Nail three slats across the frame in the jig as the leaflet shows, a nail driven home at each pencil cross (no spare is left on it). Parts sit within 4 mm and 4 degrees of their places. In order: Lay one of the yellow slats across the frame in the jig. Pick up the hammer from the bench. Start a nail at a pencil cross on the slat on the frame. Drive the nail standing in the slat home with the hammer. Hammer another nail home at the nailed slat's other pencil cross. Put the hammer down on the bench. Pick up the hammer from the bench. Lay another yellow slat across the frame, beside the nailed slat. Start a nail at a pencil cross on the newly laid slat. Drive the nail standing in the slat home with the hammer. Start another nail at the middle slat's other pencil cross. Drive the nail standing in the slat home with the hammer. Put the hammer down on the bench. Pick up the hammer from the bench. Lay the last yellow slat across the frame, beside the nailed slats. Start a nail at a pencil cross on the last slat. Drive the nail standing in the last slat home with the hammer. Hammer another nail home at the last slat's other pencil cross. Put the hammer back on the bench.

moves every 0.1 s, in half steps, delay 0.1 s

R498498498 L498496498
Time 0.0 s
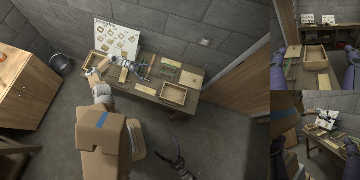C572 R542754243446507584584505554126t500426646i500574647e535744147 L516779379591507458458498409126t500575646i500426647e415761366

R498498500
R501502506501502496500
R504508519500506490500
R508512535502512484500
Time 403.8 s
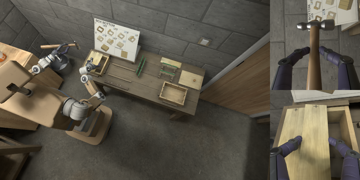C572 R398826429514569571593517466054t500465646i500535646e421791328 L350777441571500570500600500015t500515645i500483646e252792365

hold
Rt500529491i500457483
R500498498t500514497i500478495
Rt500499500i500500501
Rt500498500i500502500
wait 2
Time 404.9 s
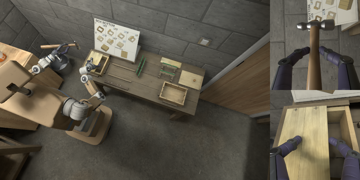C572 R398826429514569571593517466059t500462646i500538646e421791328 L350777441571500570500600500015t500515645i500483646e252792365

R500438490502494492500
R499412479504486481500
R498400471504482474500
R498404471503482476500
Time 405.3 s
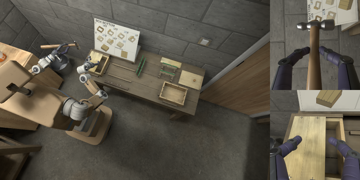C572 R398812426515567573596509473059t500462646i500538646e426788330 L350777441571500570500600500015t500515645i500483646e252792365

R498440481501488486500
R500478492
hold
hold
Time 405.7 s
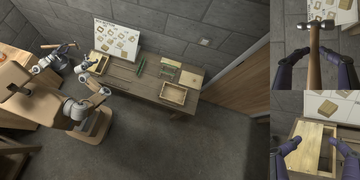C572 R398802424515565575598500480059t500462646i500538646e433783334 L350777441571500570500600500015t500515645i500483646e252792365

L501496496
R501506496e498510502 L501506496e507514495
R501522496e493526503 L501522496e512536491
R501540496e489542504 L500538498e515550487
R498548498e484548500 L500544498e515554487
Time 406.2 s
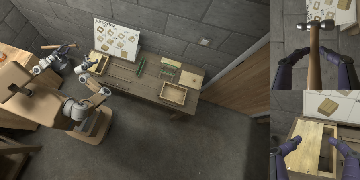C572 R398804424516565575598500479059t500462646i500538646e433785335 L350780441571500570499600500015t500515645i500483646e253795363

R500550498e484550500 L500548498e515552487
R501542496e485546503 L503540497e514550491
R501532496e488542508 L500528498e513548495
R500516498e491528514 L501514496e513540499
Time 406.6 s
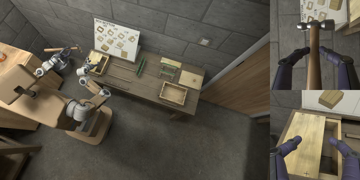C572 R398815423515565575598500479059t500462646i500538646e430796335 L350791441571500570499600500015t500515645i500483646e256807360

Re491512510 Le508520500
hold
hold
hold
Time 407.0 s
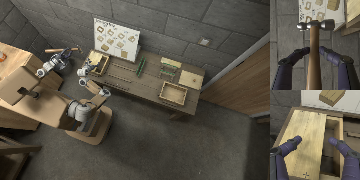C572 R398818424515565575598500479059t500462646i500538646e430799337 L350793441571500570500600500015t500515645i500483646e257812359

hold
Rt500498501i500502501
Rt500489503i500510503
Rt500477503i500523503
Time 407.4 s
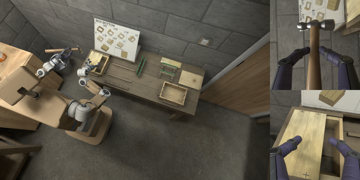C572 R398818424516565575598500479060t500462646i500538646e429799337 L350793441571500570499600500015t500515645i500483646e257812359

Rt500472501i500529500
Rt500476498i500527497
hold
Rt500490497i500508498
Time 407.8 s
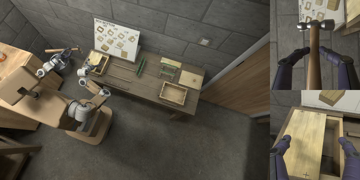C572 R398818424516565575598500479116t500434648i500566648e429799337 L350793441571500570500600500015t500515645i500483646e257812359

hold
Rt500497499
R503496495502500500500t500504500i500496500
R528496469508496500500t500514500i500487500
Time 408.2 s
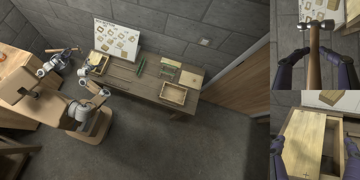C572 R398818424516565575598500479126t500424645i500574646e430800336 L350793441571500570500600500015t500515645i500483646e257812359

R557494439515490499500t500514500
R573494422518488500500t500511500i500489500
R576492421520488501500t500507500i500489500
R580490420521488499500t500505500i500488500e542530319
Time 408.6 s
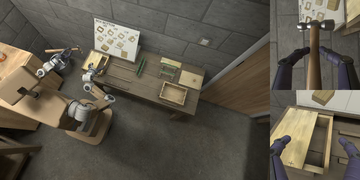C572 R408817414511558581599502485106t500439646i500561647e440805322 L350793441571500570499600500015t500515645i500483646e257812359

R582492418521488497500t500505500i500488500e582476338
R578496419521488499500t500505500i500488498e605432364
R573496422520486501500t500507500i500488493
R576494421520486501500t500508500i500488488
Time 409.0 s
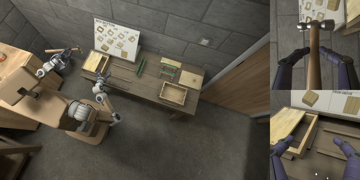C572 R425815397504545589600502494086t500445646i500547646e455802287 L350793441571500570499600500015t500515645i500483646e257812359

R573494422521486499500t500509499i500488486
R575492425521488499500t500509496i500489490
R579492424521488499500t500508493i500489495
R579492426521488499500t500508490i500490498
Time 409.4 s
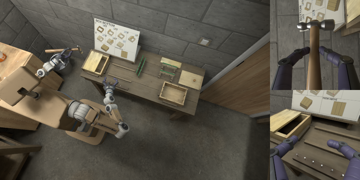C572 R441814380494531595600503505059t500456645i500531632e471776266 L351793441571500570499600500015t500515645i500483646e257812359

R576494427521490499500t500512488i500487500
R565514439519490496500t500510491i500492500
R553538455517492496500t500508495i500495500
R535558473t500506498i500496499
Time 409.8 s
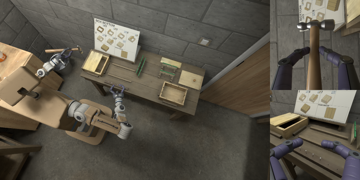C572 R456815366484519597599501516033t500469632i500519631e477757265 L351793441571500570499600500015t500515645i500483646e257812359

R512568494t500505499
R500570508502502500500t500505500i500498500
R495570511t500507500i500499500
R496548507
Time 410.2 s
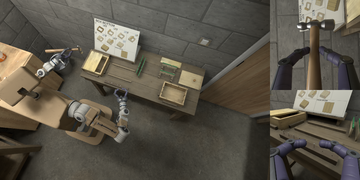C572 R461829364483513598599500517023t500476630i500515630e469773261 L351793441571500570499600500015t500515645i500483646e257812359

Rt500505500
R498498500t500504500
Rt500499500i500499500
Rt500502498i500493497
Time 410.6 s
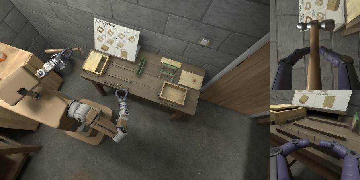C572 R460835365483513598599500517016t500483630i500515631e466780261 L351793441571500570499600500015t500515645i500483646e257812359

Rt500501499i500498499
Rt500505498i500494497
Rt500501501i500504501
R496498499
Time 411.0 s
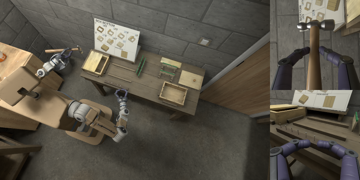C572 R461835365483513598599500517011t500484629i500511629e466780261 L351793441571500570499600500015t500515645i500483646e257812359

Ri500504502
hold
hold
R496504509
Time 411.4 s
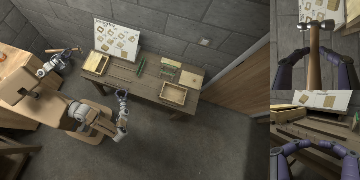C572 R460835365483514598599500517014t500484630i500515630e466780261 L351793441571500570499600500015t500515645i500483646e257812359

R494510519
R493510521
R494508519
R496504518
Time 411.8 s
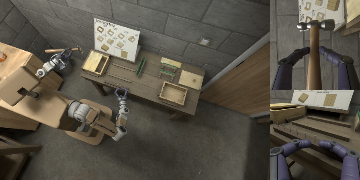C572 R460838369483513598599500517014t500484630i500515630e465783263 L351793441571500570499600500015t500515645i500483646e257812359

R496500516
R494500515
R495500513
R496498507
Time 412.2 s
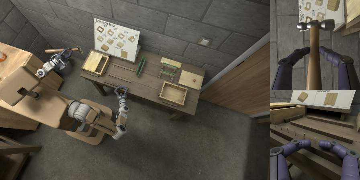C572 R459839373483513598599500517014t500484630i500515630e464786265 L351793441571500570499600500015t500515645i500483646e257812359

hold
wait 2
Rt500506500i500495500
hold
Ri500495500
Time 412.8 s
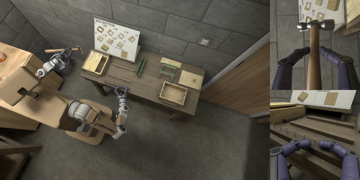C572 R459839373483514598599500517013t500485630i500514630e464786266 L351793441571500570499600500015t500515645i500483646e257812359

Rt500504500i500495500
Rt500503500i500495500
Rt500503500i500495500
Rt500504500i500496500
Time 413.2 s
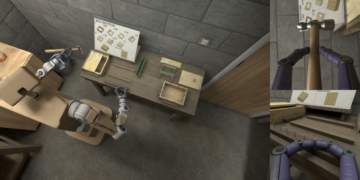C572 R459839373483514598599500517000t500491630i500508631e464786266 L351793441571500570499600500015t500515645i500483646e257812359

Rt500501499i500497499
Rt500502499i500496498
Rt500502498
hold
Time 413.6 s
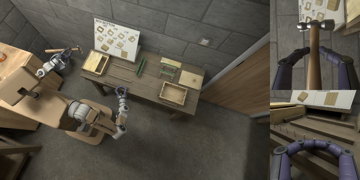C572 R459839373483514598599500517000t500493630i500506631e464786266 L351793441571500570499600500015t500515645i500483646e257812359

Rt500504497i500493495
Rt500507496i500489493
R498488500
R498474500
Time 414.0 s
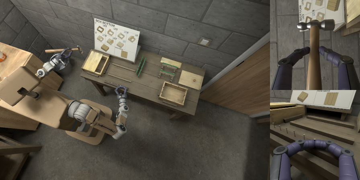C572 R459839373483514598599500517000t500493630i500506631e464786266 L351793441571500570499600500015t500515645i500483646e257812359

R489458502e521472499
R475446509
R459434519
R442428528
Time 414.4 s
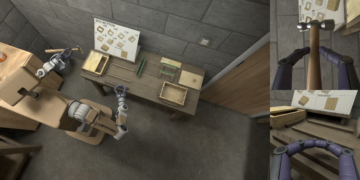C572 R457831374483514598599500517000t500493630i500506631e468781265 L351793441571500570499600500015t500515645i500483646e257812359

R429434533
R419452539504498501500
R413472542506496501500
R410488543506494499500
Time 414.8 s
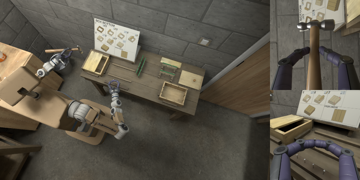C572 R442819382483513598599500517000t500493630i500506631e468781267 L351793441571500570499600500015t500515645i500483646e257812359

R410496543506494499500
R412500543506496501500
R410502543506496501500
R411500541506494501500e448554550
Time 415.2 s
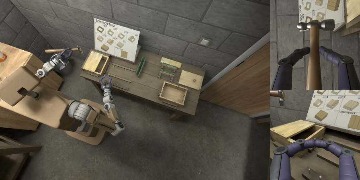C572 R423818392480508598598500520000t500493630i500506631e458797273 L351793441571500570499600500015t500515645i500483646e257812359

R411500541506494501500e447548552
R413500542506496501500e441544550
R410500543506496501500
R413500542506494501500
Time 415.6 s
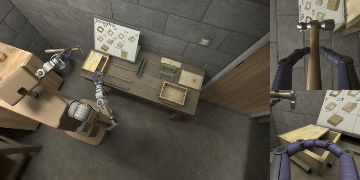C572 R403818402477503597597500523000t500493630i500506631e445808284 L350793441571500570499600500015t500515645i500483646e257812359

R433498532506496501500
R470498514
R494498499
hold
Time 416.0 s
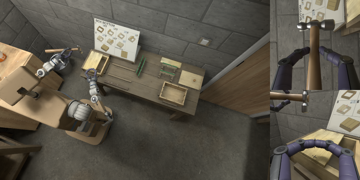C572 R389818409475499597597499525000t500493630i500506631e434813292 L350793441571500570499600500015t500515645i500483646e257812359

hold
R500498498
hold
hold
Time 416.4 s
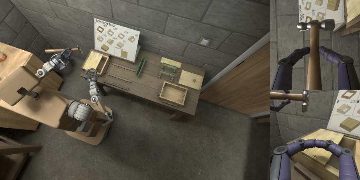C572 R390818409475500597597500525000t500493630i500506631e434813292 L350793441571500570499600500015t500515645i500483646e257812359

hold
R503498497
hold
hold
R500498498
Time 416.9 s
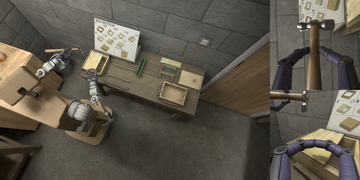C572 R390819408475500597597500525000t500493630i500506631e435813291 L350793441571500570499600500015t500515645i500483646e257812359

hold
R500500498 L500488498
R500506498 L501454496
R501514496 L504420491
R501516496 L522426468503506497500
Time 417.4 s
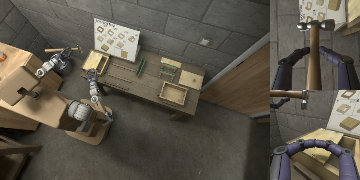C572 R390820409475500597597500525000t500493630i500506631e435813291 L350790441571500570500600500015t500515645i500483646e257811361

R501516496 L542450442505510495500
R499512496 L554474426508514494500
R500506498 L560490419508514492500
R500504498 L560496419508514492500
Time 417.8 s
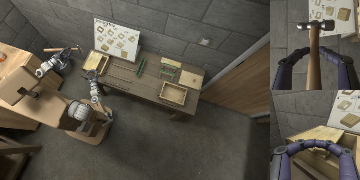C572 R390823408475500597597500525000t500493630i500506631e434814291 L358779430575497566502600503015t500515645i500483646e263813361

R500506498 L560496417508516492500
R500506500 L559498421508514494500
R498504500 L554498424508514494500
L534496452
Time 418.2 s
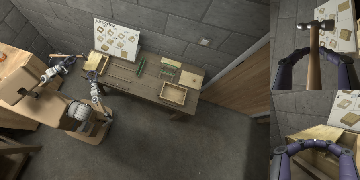C572 R390825408475500597597500525000t500493630i500506631e433814291 L372779413582489557507599508015t500515645i500483646e272817350

hold
L498496498
hold
L498496498
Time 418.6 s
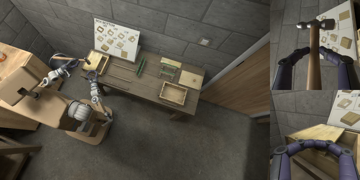C572 R390825408475500597597500525000t500493630i500506631e433814291 L376779407583487554509599510015t500515645i500483646e274817346

hold
hold
R501492496500502500500
R502486492500506500500
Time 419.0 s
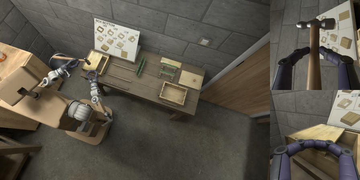C572 R390825408475500597597500525000t500493630i500506631e433814291 L376779407583487554509599510015t500515645i500483646e274817346

R503488478498516500500
R504496466498528500500
R505500462496534499500
R506502464496534499500e433508468
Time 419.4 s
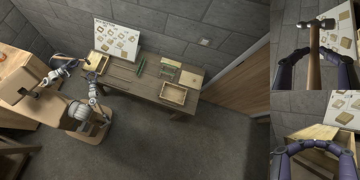C572 R392824404486501599599500514000t500493630i500506631e428815286 L376779407583487554509599510015t500515645i500483646e274817346

R511512472498536500500e431506480
R515522481502536500500
R515528489504534499500
R516528491504534499500
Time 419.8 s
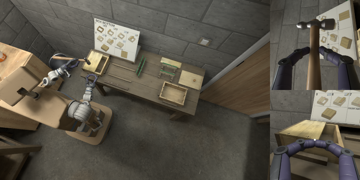C572 R395827398512502599599500488000t500493630i500506631e413816281 L376779407583487554509599510015t500515645i500483646e274817346

R514528493502530500500
R513524497502524500500
R508518500
R505512503500504500500
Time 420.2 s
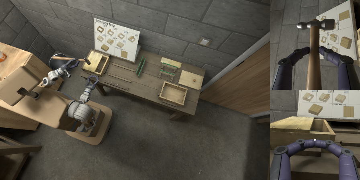C572 R398834397533500594594500467000t500493630i500506631e399816284 L376779407583487554509599510015t500515645i500483646e274817346

R505504507
R503498507
R503494507
R503490507
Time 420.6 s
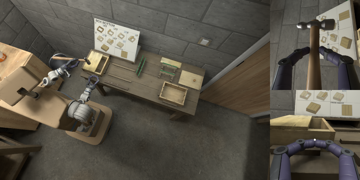C572 R399835399534500594594500466000t500493630i500506631e398816286 L376779407583487554509599510015t500515645i500483646e274817346

R503490507
R503492507
R503494507
R503494507
